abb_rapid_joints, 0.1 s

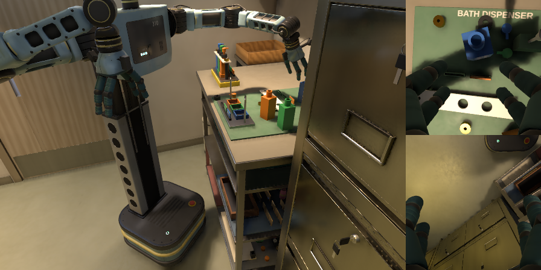R joints 103 95 -80 137 -73 107 134, 302 -329 1142, 0 0 -100, 0 100 0, 112, tips 19 -66 131, 19 66 131, -19 66 131, -19 -66 131. L joints 87 56 -91 78 -114 82 -22, 584 436 1025, 21 34 -92, 70 -71 -10, 59, tips 18 37 131, 19 -37 131, -19 -38 131, -19 38 131. Torso joints 773. Base. Camera 822 -736 1402, -47 71 -52, 85 52 -6
T_ROB_R: MoveAbsJ [103.2,94.7,-79.6,136.6,-73.2,106.7,134.4], vmax, fine, tool0;
T_ROB_R: g_MoveTo 111.7;
T_ROB_R: Set_thumb [18.6,-65.8,131.2];
T_ROB_R: Set_index [18.6,65.7,131.2];
T_ROB_R: Set_middle [-18.6,65.7,131.2];
T_ROB_R: Set_ring [-18.6,-65.7,131.2];
T_ROB_L: MoveAbsJ [86.8,56.4,-91.2,78.4,-114.2,82.3,-22.4], vmax, fine, tool0;
T_ROB_L: g_MoveTo 58.8;
T_ROB_L: Set_thumb [18.2,37.5,130.7];
T_ROB_L: Set_index [18.6,-37.5,130.8];
T_ROB_L: Set_middle [-18.6,-37.5,130.9];
T_ROB_L: Set_ring [-18.6,37.5,130.7];
Set_torso [773.5];
Set_base [0.0,0.0,0.0];

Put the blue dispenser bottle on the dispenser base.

T_ROB_R: MoveAbsJ [103.2,94.7,-79.6,136.7,-73.2,106.7,134.4], vmax, fine, tool0;
T_ROB_L: MoveAbsJ [86.2,51.5,-90.4,66.2,-117.8,78.5,-15.0], vmax, fine, tool0;
T_ROB_L: g_MoveTo 59.3;
T_ROB_L: Set_thumb [18.2,38.2,130.8];
T_ROB_L: Set_index [18.6,-38.6,130.3];
T_ROB_L: Set_middle [-18.6,-38.1,131.1];
T_ROB_L: Set_ring [-18.6,38.3,130.6];
Set_base [0.1,0.0,0.0];
